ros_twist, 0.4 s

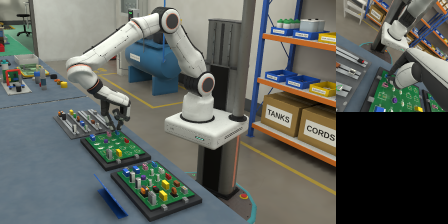R 493 -102 60, -3 1 -100, -92 39 3, 0, tips 21 53 176, 23 78 179, 9 62 99, -14 58 88, -31 57 79. Base. Camera 1356 882 605, -72 -60 -35, -64 76 3

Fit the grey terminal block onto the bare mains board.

twist: {linear: {x: -0.020, y: -0.053, z: 0.024}, angular: {x: 0.00, y: 0.00, z: 0.00}}
gripper: {position: 0.026}
thumb: {thumb_x: 0.000, thumb_y: -0.038, thumb_z: 0.000}
index: {index_x: -0.003, index_y: 0.041, index_z: -0.001}
middle: {middle_x: 0.000, middle_y: 0.000, middle_z: 0.013}
ring: {ring_x: 0.000, ring_y: 0.000, ring_z: 0.007}
little: {little_x: -0.001, little_y: -0.001, little_z: 0.006}
cmd_vel: {linear: {x: 0.000, y: 0.000}, angular: {z: 0.000}}
